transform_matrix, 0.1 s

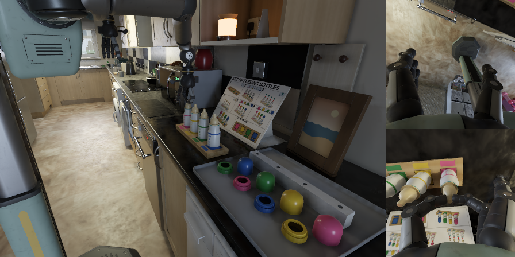R 610 16 1069, 2 3 -100, 25 97 4, 7, tips 0 -15 128, 23 86 141, 0 10 130, -23 87 140. L 364 320 1299, 0 1 -100, 0 -100 -1, 126, tips 0 76 145, 23 -74 147, 0 -74 147, -23 -74 147. Base. Camera -18 -794 1331, 59 72 -37, 77 -63 0
right matrix: -0.968 0.249 0.020 0.610 0.250 0.968 0.033 0.016 -0.011 0.037 -0.999 1.069; gripper: 0.007; thumb: 0.000 -0.015 0.128; index: 0.023 0.086 0.141; middle: 0.000 0.010 0.130; ring: -0.023 0.087 0.140
left matrix: 1.000 0.000 0.002 0.364 0.000 -1.000 0.006 0.320 0.002 -0.006 -1.000 1.299; gripper: 0.126; thumb: 0.000 0.076 0.145; index: 0.023 -0.074 0.147; middle: 0.000 -0.074 0.147; ring: -0.023 -0.074 0.147
base: 0.000 0.000 0.000

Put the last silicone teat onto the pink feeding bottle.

right matrix: -0.968 0.249 0.019 0.610 0.250 0.968 0.033 0.015 -0.010 0.037 -0.999 1.067; gripper: 0.000; thumb: 0.000 -0.013 0.127; index: 0.023 0.087 0.140; middle: 0.000 0.006 0.128
